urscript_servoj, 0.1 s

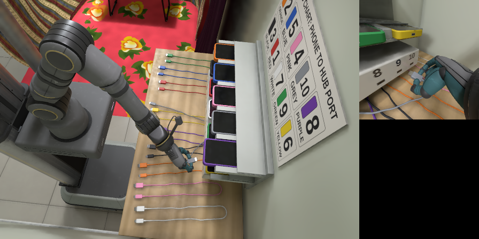R joints -6 25 -9 132 44 -33 34, 508 -86 66, 60 15 -78, 31 -95 6, 5, tips 15 27 90, 15 51 91, 5 38 53. Torso joints 528. Base. Camera 459 -325 832, -1 46 -89, 99 10 4
servoj([-0.1018, 0.4423, -0.1646, 2.3046, 0.7689, -0.5775, 0.5974])
rq_move(239)
set_thumb([0.015, 0.027, 0.090])
set_index([0.015, 0.051, 0.091])
set_middle([0.005, 0.038, 0.053])
set_torso([0.528])
set_base([0.000, 0.000, 0.0000])

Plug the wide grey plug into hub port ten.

servoj([-0.2072, 0.4778, -0.2020, 2.2235, 1.2717, -0.6227, 0.3773])
rq_move(255)
set_thumb([0.016, 0.038, 0.084])
set_index([0.017, 0.041, 0.086])
set_base([0.000, 0.000, 0.0001])
